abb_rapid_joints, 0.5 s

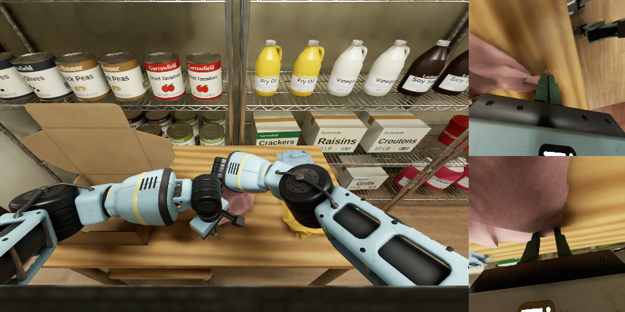R joints 81 -14 -121 34 -118 46 -104, 624 32 821, 57 -4 -82, 3 100 -3, 29. L joints 71 25 -89 108 62 -88 -43, 353 68 870, 1 0 -100, -81 59 -1, 2. Torso joints 510. Base. Head 0 44. Camera 105 0 1439, 72 0 -69, 0 -100 0
T_ROB_R: MoveAbsJ [81.0,-14.1,-121.3,33.7,-118.2,45.6,-103.8], vmax, fine, tool0;
T_ROB_R: g_MoveTo 29.2;
T_ROB_L: MoveAbsJ [71.0,25.4,-88.6,108.2,61.6,-87.9,-42.8], vmax, fine, tool0;
T_ROB_L: g_MoveTo 1.8;
Set_torso [509.8];
Set_base [0.0,0.0,0.0];
Set_head [0.1,44.0];

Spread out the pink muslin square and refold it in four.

T_ROB_R: MoveAbsJ [80.2,-14.6,-121.3,32.2,-118.2,45.1,-104.5], vmax, fine, tool0;
T_ROB_L: g_MoveTo 5.3;
Set_base [-0.1,0.0,0.0];
Set_head [0.1,43.9];
